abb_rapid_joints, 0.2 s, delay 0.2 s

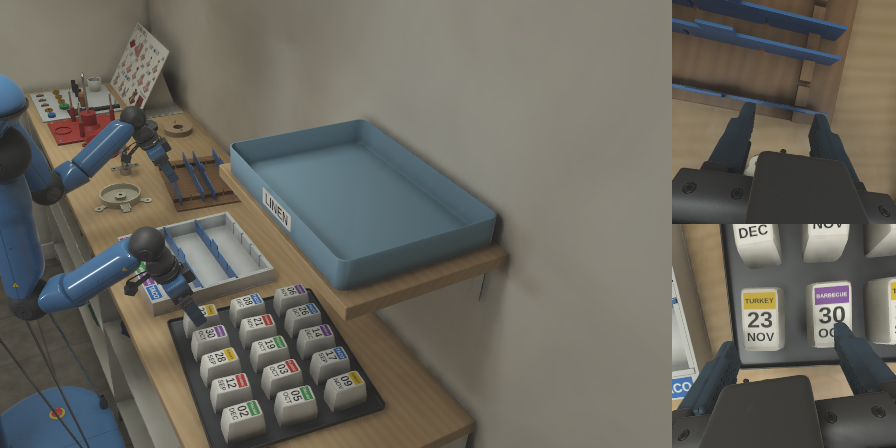R joints 30 -7 135 12 -107 -24, 397 -350 110, 39 0 -92, -1 -100 0, 94. L joints 15 13 108 9 -97 -18, 571 315 100, 43 -4 -90, -10 -100 0, 55. Torso joints 712. Base. Camera 21 -1544 1141, 45 71 -54, 86 -51 6
T_ROB_R: MoveAbsJ [30.2,-7.1,134.7,11.8,-107.2,-24.3], vmax, fine, tool0;
T_ROB_R: g_MoveTo 94.0;
T_ROB_L: MoveAbsJ [15.3,13.0,107.8,8.9,-96.5,-18.0], vmax, fine, tool0;
T_ROB_L: g_MoveTo 54.9;
Set_torso [711.6];
Set_base [0.0,0.0,0.0];

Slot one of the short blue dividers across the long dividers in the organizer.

T_ROB_R: MoveAbsJ [30.3,-7.1,134.7,11.8,-107.2,-24.4], vmax, fine, tool0;
T_ROB_L: MoveAbsJ [24.8,19.8,97.4,13.0,-94.3,-27.8], vmax, fine, tool0;
